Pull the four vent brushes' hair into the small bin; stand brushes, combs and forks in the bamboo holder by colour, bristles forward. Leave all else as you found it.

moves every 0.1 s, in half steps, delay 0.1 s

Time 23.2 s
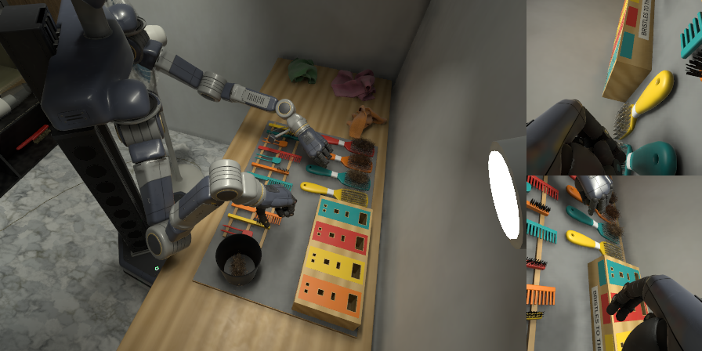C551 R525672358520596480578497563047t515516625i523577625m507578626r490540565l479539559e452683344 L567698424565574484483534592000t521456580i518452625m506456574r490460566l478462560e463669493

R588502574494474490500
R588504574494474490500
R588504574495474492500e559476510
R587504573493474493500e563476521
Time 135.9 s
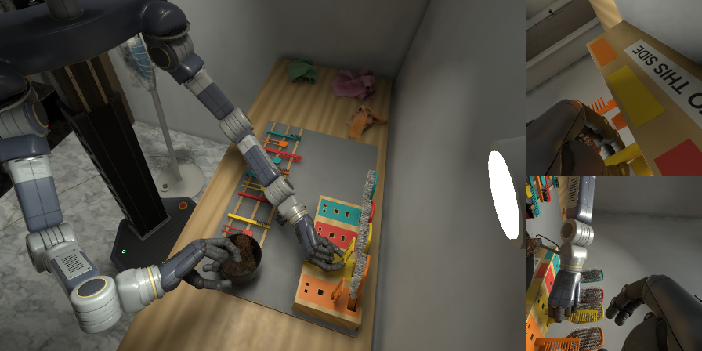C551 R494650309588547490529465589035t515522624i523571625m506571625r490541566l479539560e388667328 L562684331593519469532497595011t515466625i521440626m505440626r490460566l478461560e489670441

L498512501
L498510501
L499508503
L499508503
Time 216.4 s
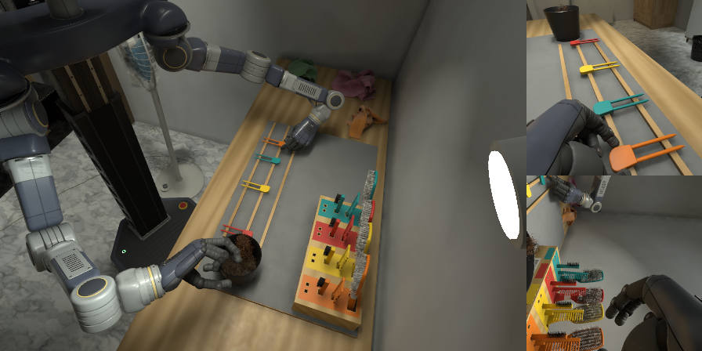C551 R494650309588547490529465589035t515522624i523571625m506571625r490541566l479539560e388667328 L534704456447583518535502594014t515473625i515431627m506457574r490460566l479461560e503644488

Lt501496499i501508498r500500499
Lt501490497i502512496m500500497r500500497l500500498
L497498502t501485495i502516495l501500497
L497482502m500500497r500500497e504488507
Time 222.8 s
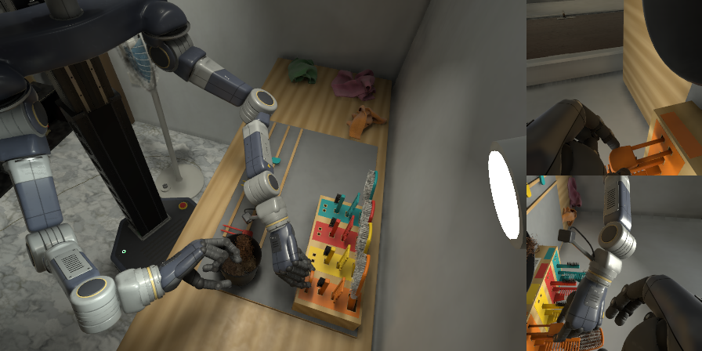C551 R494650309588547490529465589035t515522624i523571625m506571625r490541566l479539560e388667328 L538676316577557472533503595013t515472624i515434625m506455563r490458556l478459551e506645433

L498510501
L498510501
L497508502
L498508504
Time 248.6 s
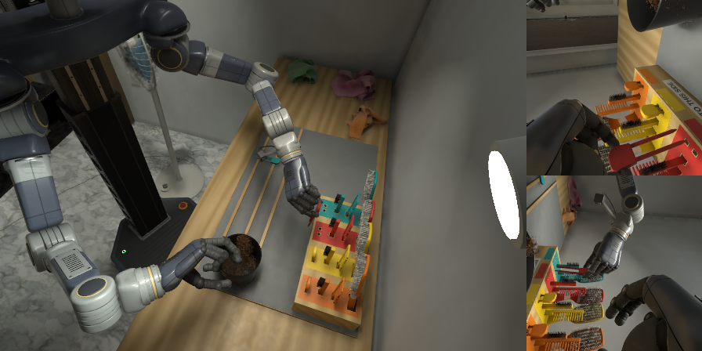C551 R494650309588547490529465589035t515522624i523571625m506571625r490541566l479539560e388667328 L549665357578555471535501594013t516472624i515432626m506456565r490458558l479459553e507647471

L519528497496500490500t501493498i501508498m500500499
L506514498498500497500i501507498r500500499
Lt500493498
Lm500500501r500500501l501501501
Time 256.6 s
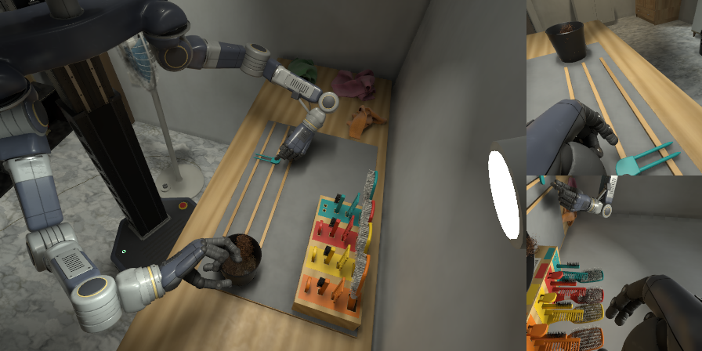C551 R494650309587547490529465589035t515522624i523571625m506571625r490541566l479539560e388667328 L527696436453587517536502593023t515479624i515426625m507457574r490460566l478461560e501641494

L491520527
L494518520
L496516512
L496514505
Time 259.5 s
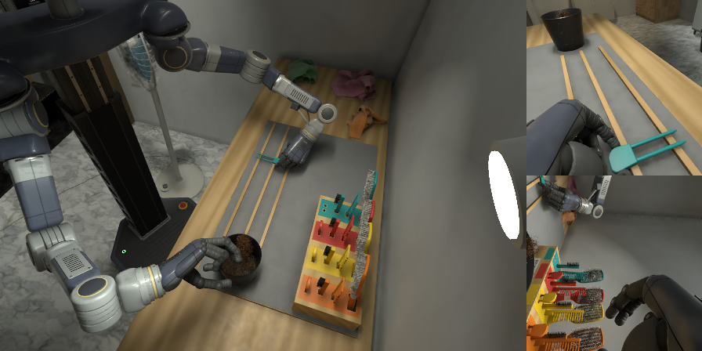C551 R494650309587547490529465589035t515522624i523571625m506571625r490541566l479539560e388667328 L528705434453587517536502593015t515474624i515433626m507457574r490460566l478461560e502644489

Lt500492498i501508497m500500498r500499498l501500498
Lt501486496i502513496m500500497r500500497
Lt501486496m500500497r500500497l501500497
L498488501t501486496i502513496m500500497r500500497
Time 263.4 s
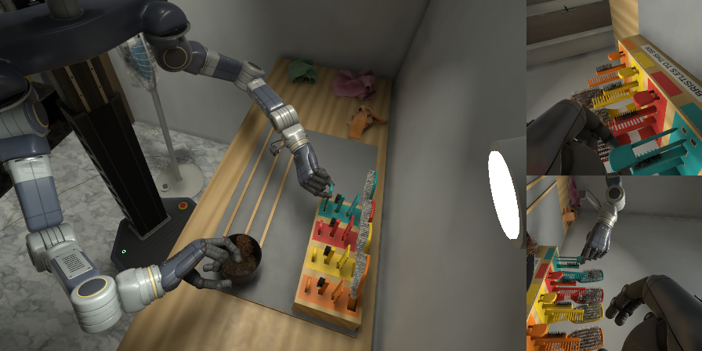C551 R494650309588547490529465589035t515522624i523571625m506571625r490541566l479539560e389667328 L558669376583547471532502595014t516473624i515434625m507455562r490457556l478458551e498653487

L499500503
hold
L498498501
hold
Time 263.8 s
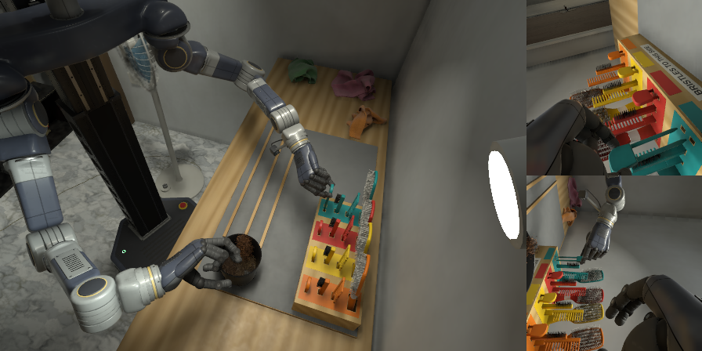C551 R494650309588547490529465589035t515522624i523571625m506571625r490541566l479539560e388667328 L558669376583547471532501595014t516473624i515434625m507455562r490457556l478458551e498653487

L498500501502500496500
L498504501504498495500t500487496i502514496
L498506501
L498508501502500499500
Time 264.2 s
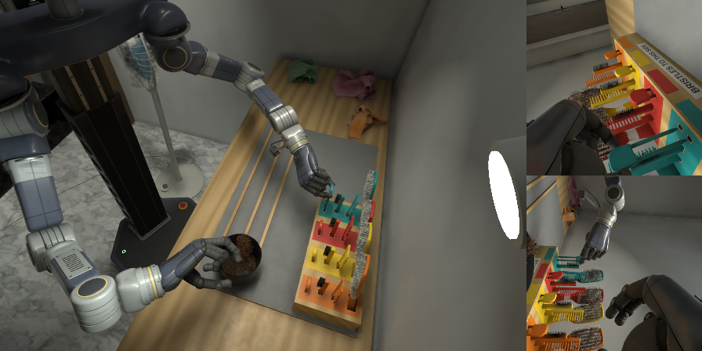C551 R494650309588547490529465589035t515522624i523571625m506571625r490541566l479539560e388667328 L558670376585546472531499595013t515473624i515434625m507455562r490457556l478458551e497654486

L498510501
L498510501
L497510502
L497510502
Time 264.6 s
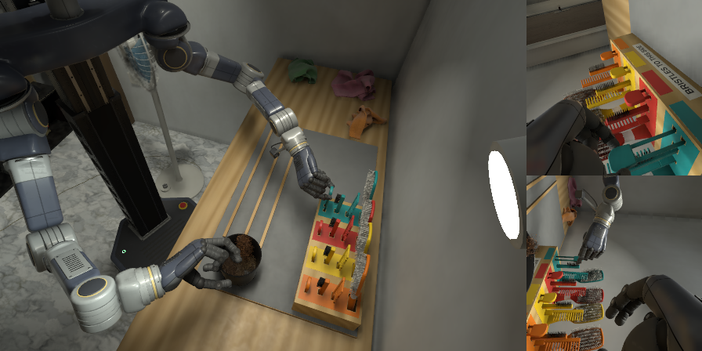C551 R494650309588547490529465589035t515522624i523571625m506571625r490541566l479539560e388667328 L558672376585546472532499595014t515473624i515434625m507455562r490457556l478458551e496655486

L498510501
L498510501
L498508501
L498508501
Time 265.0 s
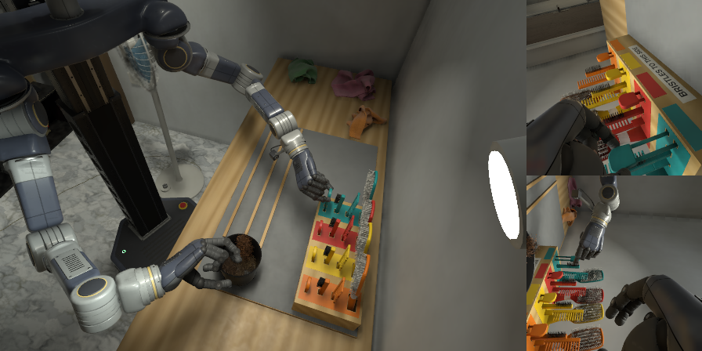C551 R494650309588547490529465589035t515522624i523571625m506571625r490541566l479539560e388667328 L558675376585546472532499595014t515473624i515434625m507455562r490457556l478458551e496656486

L498510501
L498510501
L498510501
L498510501
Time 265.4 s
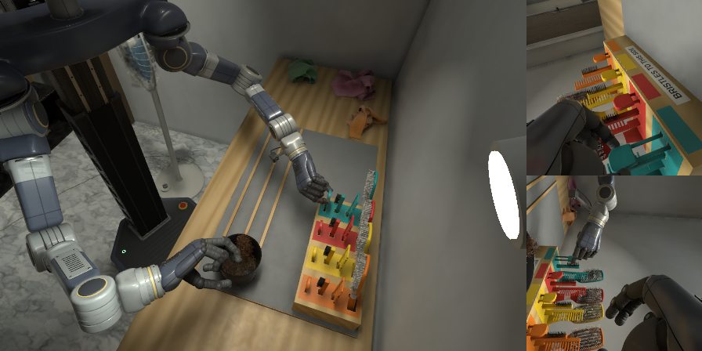C551 R494650309588547490529465589035t515522624i523571625m506571625r490541566l479539560e388667328 L558677376585546472532499595014t515473624i515434625m507455562r490457556l478458551e495657486

L498510501
L498510501
L498508501
L497508502
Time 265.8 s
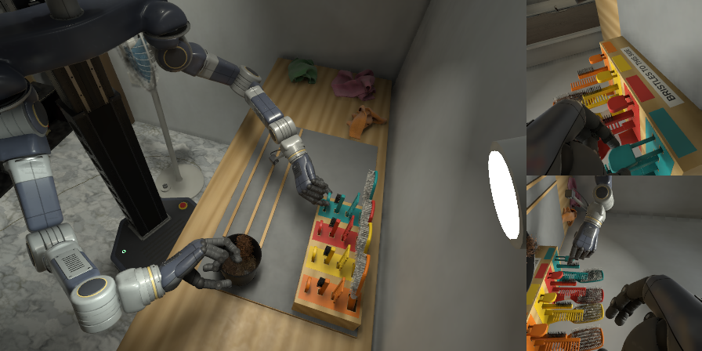C551 R494650309588547490529465589035t515522624i523571625m506571625r490541566l479539560e388667328 L558680376585545472532499595014t515473624i515434625m507455562r490457556l478458551e494658486

L497510502
L498510501
L497510499
L497510499
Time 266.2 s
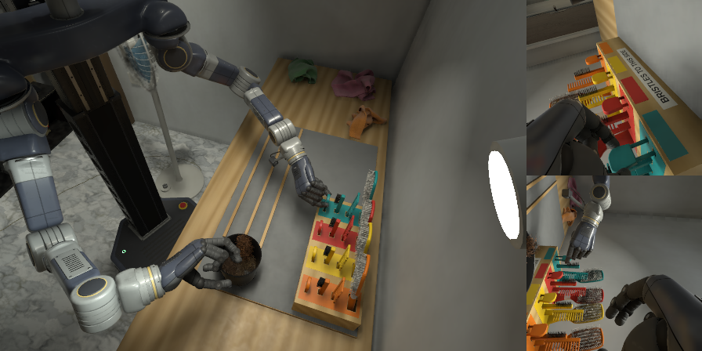C551 R494650309588547490529465589035t515522624i523571625m506571625r490541566l479539560e388667328 L558683376585546472532499595014t515473624i515434625m507455562r490457556l478458551e494659486

L498510501
L498508501
hold
hold
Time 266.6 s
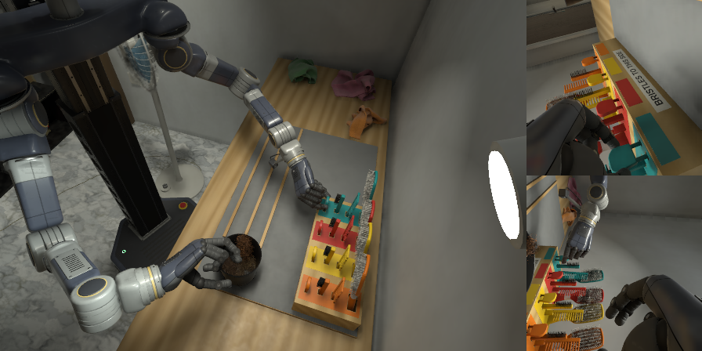C551 R494650309588547490529465589035t515522624i523571625m506571625r490541566l479539560e388667328 L558684376585546472532499595014t515473624i515434625m507455562r490457556l478458551e493660486

Lt501488497
L498500501t500494499i501507499
L497502502t500501500i500499500
L492498503t500502500i500498500
L486490504t500503500i500497500
L479476508t500503500i500497500
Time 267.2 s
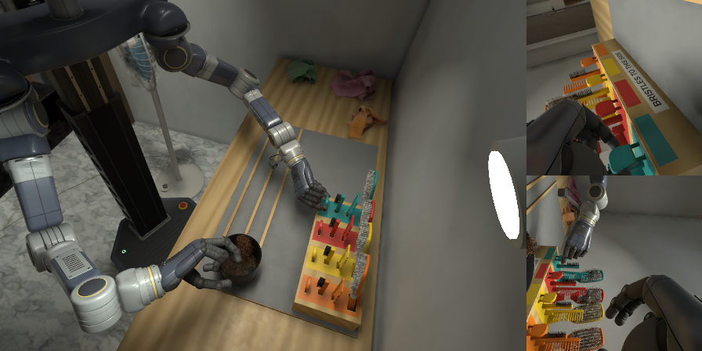C551 R494650309588547490529465589035t515522624i523571625m506571625r490541566l479539560e389667328 L557684377585546472532499595017t515475624i515432626m507455562r490457556l478458551e492660486

L469464515t500504500i500495500m500501503r500502502l500501502
L453452530m500502507r500501504l500501503
L441444545m500502507r500502507l501503504
L433440555m500501507l501501505
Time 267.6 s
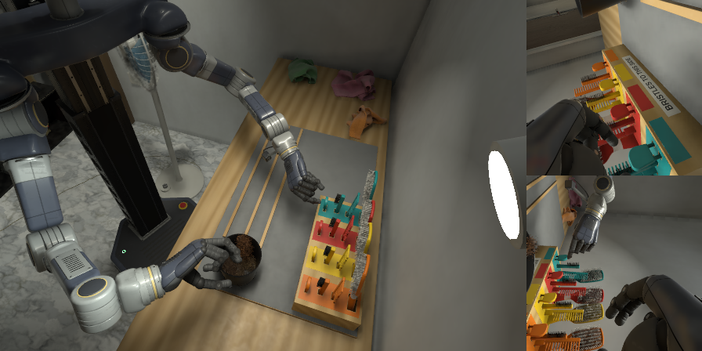C551 R494650309588547490529465589035t515522624i523571625m506571625r490541566l479539560e389667328 L549676381585545472532499595022t515479624i515427626m507456567r490458559l478459553e486662492

L436442555t500501500m499500505r500500504
L459466536r500500502l500500503
L486490511r500500502
Ll500500502
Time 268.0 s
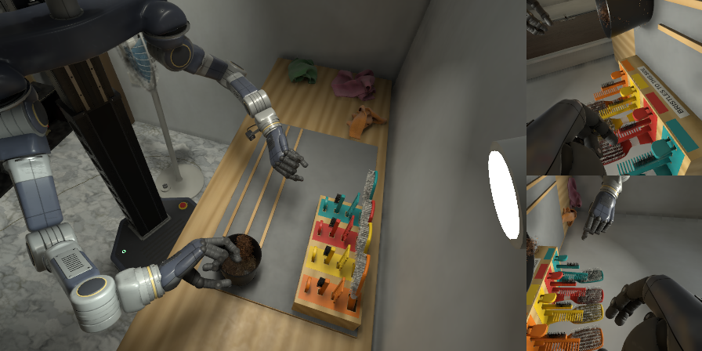C551 R493650309588547490529465589035t515522624i523571625m506571625r490541566l479539560e389667328 L538666391585545472532499595023t515479624i515426626m506457573r490459564l478461558e481661499

L500500500m500500501r500500501l501500501
Lr500501501
hold
hold
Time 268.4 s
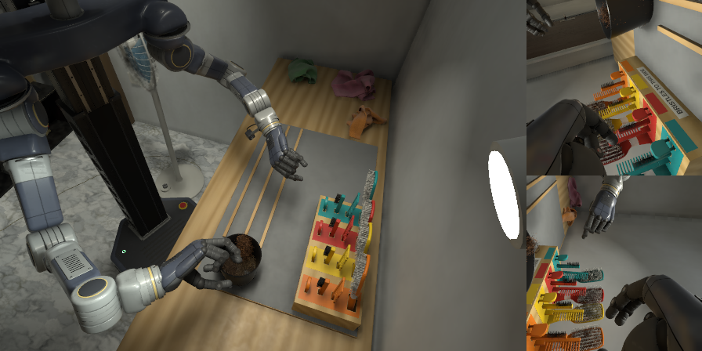C551 R494650309588547490529465589035t515522624i523571625m506571625r490541566l479539560e389667328 L539667391585546472532499595023t515480624i515426626m506457574r490460566l479461559e481661499

hold
hold
hold
hold
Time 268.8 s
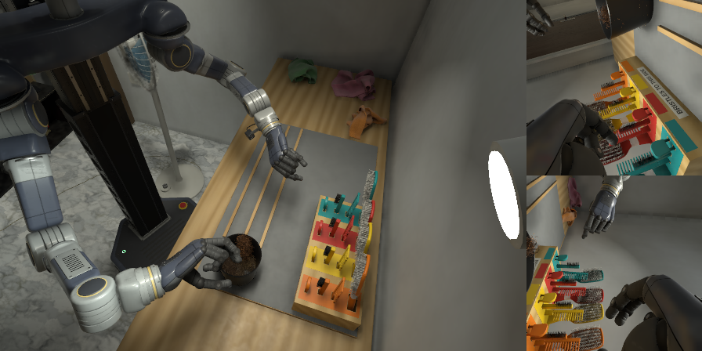C551 R494650309588547490529465589035t515522624i523571625m506571625r490541566l479539560e389667328 L539667391585546472532499595023t515480624i515426626m506457574r490460566l479461559e481661499

hold
hold
hold
hold
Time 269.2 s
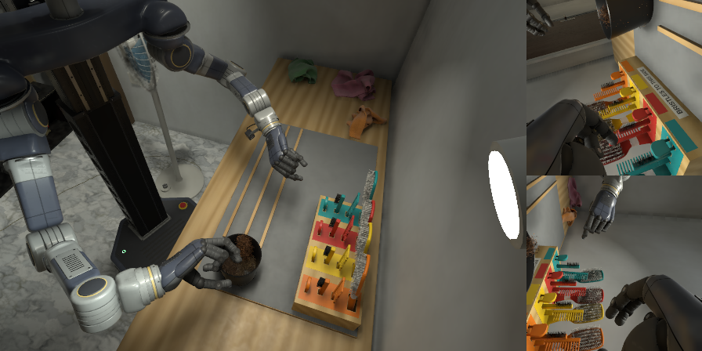C551 R494650309588547490529465589035t515522624i523571625m506571625r490541566l479539560e389667328 L539667391585546472532499595023t515480624i515426626m506457574r490460566l479461559e481661499

done
